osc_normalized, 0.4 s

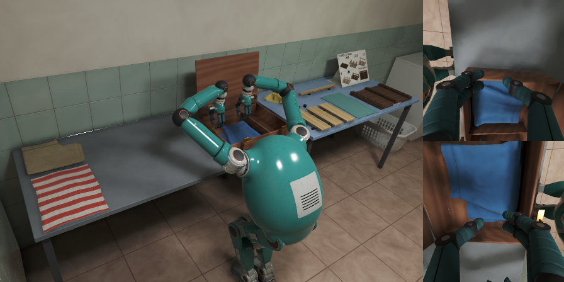R 425 -83 215, 8 0 -100, -100 -1 -8, 32, tips 0 -25 146, 12 24 147, -12 24 147. L 420 113 214, 7 2 -100, 100 1 7, 32, tips 0 25 145, 12 -24 147, -12 -24 146. Base. Camera -829 1093 1153, 66 -51 -55, -57 -82 8

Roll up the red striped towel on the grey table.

[0.000, 0.000, 0.000, 0.000, 0.000, 0.000, 0.50, 0.000, 0.000, 0.000, 0.000, 0.000, 0.000, 0.000, 0.000, 0.000, 0.000, 0.000, 0.000, 0.000, 0.000, 0.000, 0.49, 0.000, 0.000, 0.000, 0.000, 0.000, 0.000, 0.000, 0.000, 0.000, -0.084, 0.351, 0.032]
